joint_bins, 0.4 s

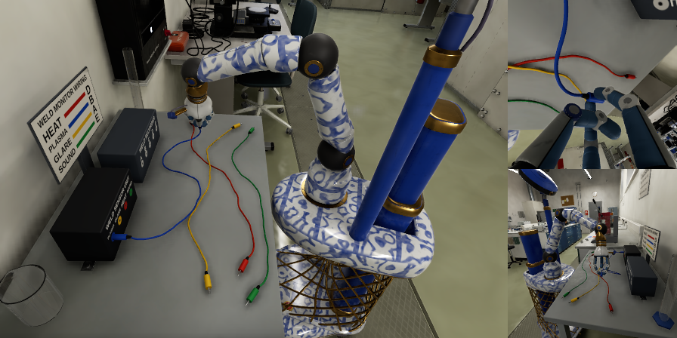R joints -52 21 -50 101 -8 57 75, 534 -8 95, 17 -37 -91, 37 -83 41, 19, tips 0 28 102, 12 4 147, -12 3 147. Torso joints 500. Base. Camera 131 776 650, 19 -74 -65, -95 -30 7

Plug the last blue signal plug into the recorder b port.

116 112 142 141 116 110 101 8 128 128 128 128 128 128 128 128 128 128 128 128 128
